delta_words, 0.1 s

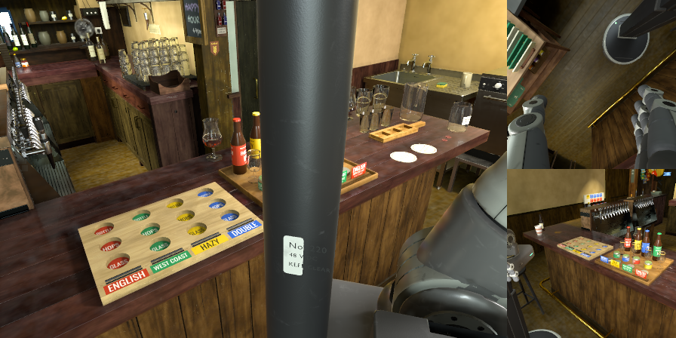R 700 324 374, 0 100 0, -96 0 28, 152, tips 0 -92 176, 30 90 178, 0 90 178, -30 90 178. Base. Camera 622, -2 46 89, 100 4 0

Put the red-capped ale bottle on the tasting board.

R right 1 down 1 away 2 tipaway 0 B540500500
